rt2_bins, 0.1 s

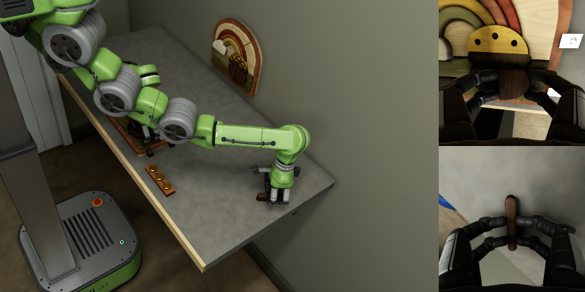R 484 -579 19, 0 0 -100, 54 84 0, 12, tips 18 -14 130, 18 14 130, -18 14 131, -18 -14 131. L 270 -140 29, 0 13 -99, -1 -99 -13, 42, tips 19 31 132, 18 -28 130, -18 -27 130, -18 28 131. Base. Camera -167 -1005 984, 47 51 -72, 80 -59 10

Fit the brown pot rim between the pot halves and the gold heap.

0 128 128 128 128 128 128 255 128 128 128 128 128 128 128 128 128 128 128 128 128 128 127 128 128 128 199 128 128 128 128 128 128 128 128 128 128 128 128 128 128 128
